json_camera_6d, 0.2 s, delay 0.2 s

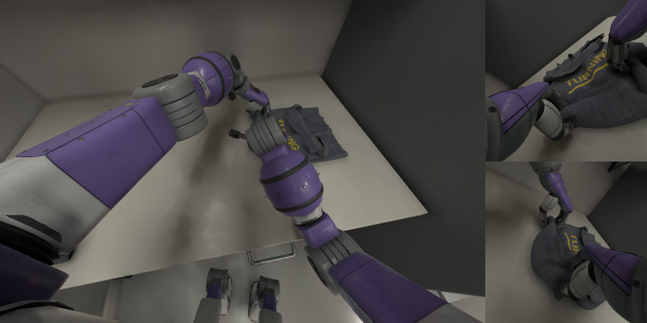R 89 -29 558, 0 54 84, 50 -73 46, 8, tips 16 40 121, 20 62 124, 4 64 123, -13 65 122. L 58 -175 652, 0 54 84, -99 12 -8, 13, tips 15 -36 122, 20 -63 124, 4 -66 124, -13 -64 121. Base. Head 9 57. Camera 1274, 0 -54 -84
{"right": {"position": [0.089, -0.029, 0.558], "rotation": [-0.864, -0.422, 0.273, 0.503, -0.730, 0.463], "gripper": 0.008, "thumb": [0.016, 0.040, 0.121], "index": [0.020, 0.062, 0.124], "middle": [0.004, 0.064, 0.123], "ring": [-0.013, 0.065, 0.122]}, "left": {"position": [0.058, -0.175, 0.652], "rotation": [0.144, 0.833, -0.534, -0.990, 0.123, -0.075], "gripper": 0.013, "thumb": [0.015, -0.036, 0.122], "index": [0.020, -0.063, 0.124], "middle": [0.004, -0.066, 0.124], "ring": [-0.013, -0.064, 0.121]}, "base": [0.000, 0.000, 0.000], "head": [0.151, 1.000]}

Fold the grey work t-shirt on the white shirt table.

{"right": {"position": [0.091, -0.029, 0.561], "rotation": [-0.864, -0.423, 0.274, 0.504, -0.726, 0.468], "gripper": 0.000, "thumb": [0.017, 0.053, 0.116], "index": [0.020, 0.050, 0.121], "middle": [0.004, 0.060, 0.122], "ring": [-0.013, 0.060, 0.122]}, "left": {"position": [0.057, -0.172, 0.655], "rotation": [0.144, 0.833, -0.534, -0.990, 0.118, -0.083], "gripper": 0.000, "thumb": [0.018, -0.056, 0.114], "index": [0.020, -0.049, 0.120], "middle": [0.005, -0.058, 0.123], "ring": [-0.013, -0.061, 0.121]}, "base": [0.000, 0.000, 0.000], "head": [0.150, 1.000]}
